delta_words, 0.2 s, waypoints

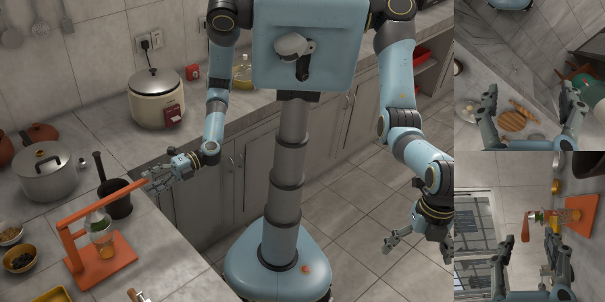R -248 861 883, -83 6 -55, 5 100 4, 58. L 409 751 544, 0 100 0, 99 0 -11, 104. Camera 1084, 0 64 77, 100 1 0

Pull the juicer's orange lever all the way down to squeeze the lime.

R right 36 up 3 away 23 tipaway 0 L right 0
